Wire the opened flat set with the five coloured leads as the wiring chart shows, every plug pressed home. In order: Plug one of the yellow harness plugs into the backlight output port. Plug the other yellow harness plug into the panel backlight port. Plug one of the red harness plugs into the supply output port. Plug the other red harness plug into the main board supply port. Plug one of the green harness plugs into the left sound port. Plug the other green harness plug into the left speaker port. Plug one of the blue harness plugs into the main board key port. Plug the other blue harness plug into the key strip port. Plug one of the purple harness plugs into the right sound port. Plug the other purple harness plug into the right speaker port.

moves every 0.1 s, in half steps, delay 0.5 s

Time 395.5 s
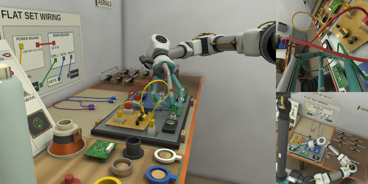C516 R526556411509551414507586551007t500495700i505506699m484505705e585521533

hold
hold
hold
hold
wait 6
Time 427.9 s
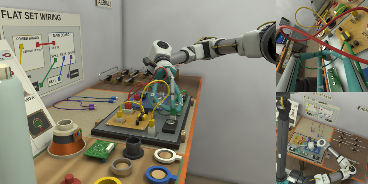C516 R525560410506547412489588546005t500495699i507503700m485499705e588527533

Rt500506499i497499500
R502508499
R502510499
hold
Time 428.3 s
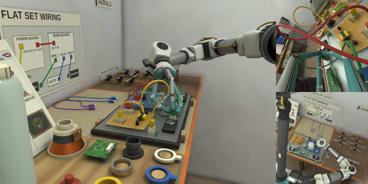C516 R525561410506547412489588546008t500490701i505504699m485497705e588527533

Rt500505498i501499499
Rt500507496i502499498
Rt500510495i502499498
R500508498t500513494i501500498
Rt500515495i499501500
Rt500516496i499501501
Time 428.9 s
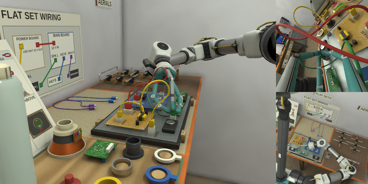C516 R525561410505547412489588546008t500491701i505503700m485497705e588527533

hold
Rt500490499i499500501m500499500
Rt500493497i498500502
Rt500493497m501501500
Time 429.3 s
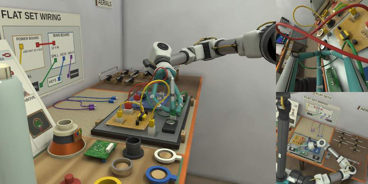C516 R525561410506547412489588546008t500491699i507502698m486496705e588527533

Rt500491499i499500500
Rt500494502
Rt500498503i500501498
Ri500502497
